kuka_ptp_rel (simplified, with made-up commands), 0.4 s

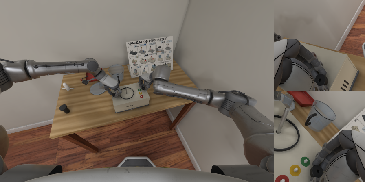R joints 46 40 -63 115 33 -66 47, 602 -48 123, 0 1 -100, 82 57 1, 19, tips 15 31 134, 25 67 135, 7 67 135, -11 46 60. L joints 66 59 -79 109 111 -50 -58, 544 153 123, 1 -1 -100, 29 96 0, 19, tips 16 -33 134, 25 -67 135, 6 -69 135, -11 -46 61. Torso joints 834. Base. Head 0 52. Camera 131 0 686, 62 0 -79, 0 -100 0

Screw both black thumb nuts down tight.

R: PTP_REL {A1 -2.60, A2 -7.90, A3 1.52, A4 -0.80, A5 -12.65, A6 -19.39, A7 21.03}
R: GRIP(4.1)
R: SET_thumb({thumb_x -0.2, thumb_y -3.0, thumb_z 1.4})
R: SET_index({index_x 0.8, index_y 2.7, index_z 0.3})
R: SET_middle({middle_x 0.1, middle_y 1.8, middle_z 0.9})
L: PTP_REL {A1 1.31, A2 -6.76, A3 2.68, A4 -8.69, A5 5.17, A6 -18.91, A7 -22.85}
L: GRIP(4.0)
L: SET_thumb({thumb_x 0.0, thumb_y 2.9, thumb_z 1.1})
L: SET_index({index_x 1.0, index_y -0.7, index_z 0.3})
L: SET_middle({middle_x -0.2, middle_y 0.9, middle_z -0.1})
L: SET_ring({ring_x 0.0, ring_y -0.3, ring_z -1.0})
